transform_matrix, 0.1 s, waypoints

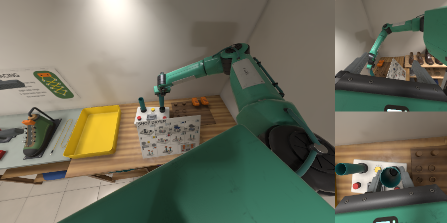R 713 -281 250, 42 -10 -90, -23 -97 0, 42. L 430 204 662, -10 -99 -11, -92 13 -37, 110. Base. Head -27 52. Camera 123 -34 857, 55 -28 -79, -46 -89 0
right matrix: 0.876 -0.231 0.424 0.713 -0.209 -0.973 -0.097 -0.281 0.435 -0.004 -0.900 0.250; gripper: 0.042
left matrix: -0.378 -0.920 -0.100 0.430 -0.060 0.132 -0.989 0.204 0.924 -0.368 -0.106 0.662; gripper: 0.110
base: 0.000 0.000 0.000
head: -0.473 0.908

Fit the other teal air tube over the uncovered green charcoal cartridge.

right matrix: 0.875 -0.231 0.425 0.712 -0.209 -0.973 -0.097 -0.283 0.436 -0.004 -0.900 0.240; gripper: 0.037
left matrix: -0.379 -0.920 -0.099 0.430 -0.061 0.132 -0.989 0.204 0.923 -0.369 -0.106 0.662
base: 0.000 0.000 0.001
head: -0.470 0.903
